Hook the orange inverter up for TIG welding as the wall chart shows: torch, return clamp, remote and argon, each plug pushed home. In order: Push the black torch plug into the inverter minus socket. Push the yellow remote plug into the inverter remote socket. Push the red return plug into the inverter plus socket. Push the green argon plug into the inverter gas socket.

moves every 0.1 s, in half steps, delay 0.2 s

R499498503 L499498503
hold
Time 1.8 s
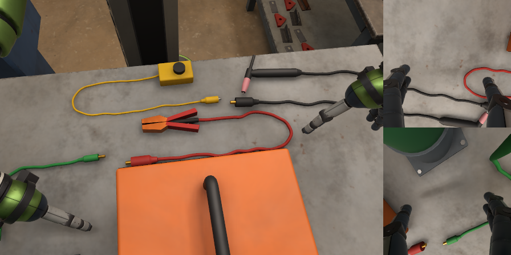C567 R436639262504600492405507531126t500425646i512574647m488574647e427575358 L586628305502599486401500488126t500575645i512426647m488426647e558566389

hold
hold
hold
hold
R501498502
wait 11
Rt500501500i500499500m500499500 Lt500499500i500501500m500501500
R505490509496502502500t500509500i500491500m500491500 L494500510498494501500t500491500i500509500m500509500
R512480518492504506500t500512500i500488500m500488500 L487498518494484501500t500488500i500512500m500512500
R527460542480508513500t500511500i500489500m500489500 L469498539488466504500t500489500i500511500m500511500
R545442567468512517500t500510499i500490499m500490499 L453498560482446505500t500489500i500511500m500511500
R566434596456516515500t500511500i500489500m500489500 L434496583480428509500t500489500i500511500m500511500
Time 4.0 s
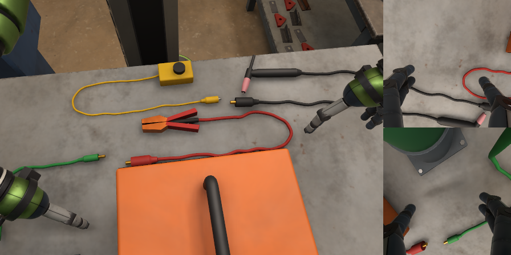C567 R438636263501599488406505532109t500436646i512562647m488562647e428576363 L584628307502599484402499480110t500564646i512437647m488437647e555569394

R581436617445520507500t500511500i500489500m500489500 L422494599478416510500t500489500i500511500m500511500
R592448632441520488500t500512500i500488500m500488500 L412490611481408515500t500489500i500511500m500511500
R596460637445518470500t500511498i500489497m500489497 L408490616484406517500t500489498i500511497m500511497
R597472634458520448500t500511493i500489492m500489492 L407490618490408524500t500489494i500511493m500511493
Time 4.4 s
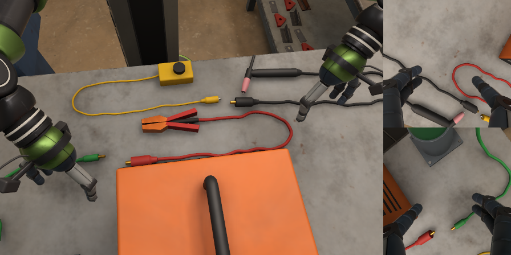C567 R450627279494592462409510540084t500449646i512550647m488550647e430580394 L573627321506597475419490442085t500552646i512450647m488450647e540579420

R600480630473522433500t500512487i500488487m500488487 L409494617496410530500i500505497m500505497
R598488627485526426500t500505493i500495493m500495493 L410500616502416538500t500490499i500507499m500507499
R598494622495526428500t500504493i500496493m500496493 L414506614509424545500t500498497i500503496m500503496
R591502619500522441500t500502500i500499500m500499500 L419516612517430552500t500493499i500507499m500507499
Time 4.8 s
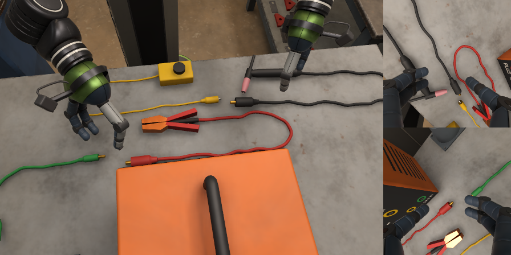C567 R467622300516582445423545545056t500463636i512535636m488535636e422574421 L558626340504597475460478411063t500540641i512460643m488460643e525579447

R588506616504518457500t500508498i500495499m500495499 L424524607526436556500t500485495i500512497m500512497
R585510616511512469500t500503500i500499500m500499500 L431534596532442555500t500500499i500500499m500500499
R587510615516508475500t500506497i500495498m500495498 L442538581533450553500t500495498i500504498m500504498
R587514612531506481500t500508496i500493497m500493497 L457534559529462541500t500507500i500494500m500494500
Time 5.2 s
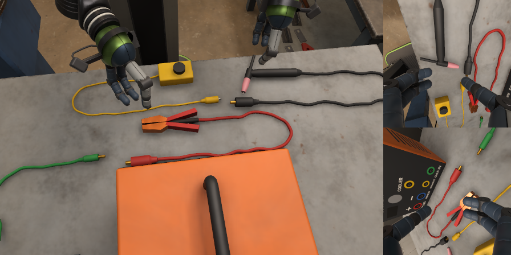C567 R482622319532575442444564552048t500468634i512532635m488532635e402568425 L545629358482597484502484401042t500529638i512469640m488469640e519574462

R586520608542506484500t500496499i500503500m500503500 L471526538521474530500t500497498i500501499m500501499
R583526603553506492500t500494500i500504500m500504500 L485516519t500505500i500496500m500496500
R583532599558506503500 L494508510t500498499i500502499m500502499
R581534595562504514500 Lt500507500i500496499m500496499
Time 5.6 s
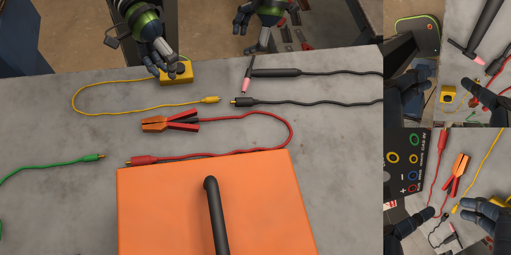C567 R495625337538581456453558566047t500468632i512532634m488532634e390569407 L538634366466594492521499402048t500532637i512467639m488467639e516573465

R581536595564500522500
R576536591565496528500
R569534581562492530500
R554526562550492525500
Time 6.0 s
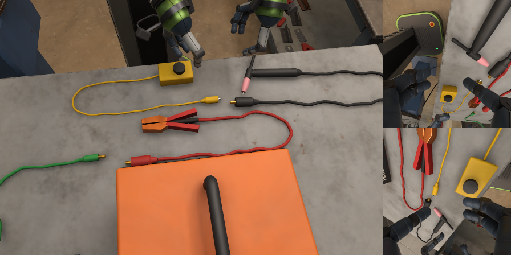C567 R508631352529595485450528582052t500465632i512534634m488534634e400575397 L538634366465593492522500402057t500538637i512464638m488464638e516573465

R539518543535492520500
R519510524520494512500
hold
hold
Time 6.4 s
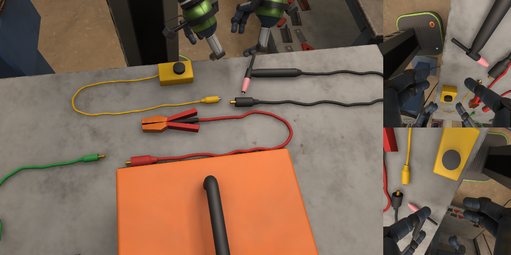C567 R515635361517598509445502583052t500465632i512534634m488534634e413578394 L538634366465593492522500402058t500538637i512463638m488463638e516573465

hold
hold
hold
B503502495
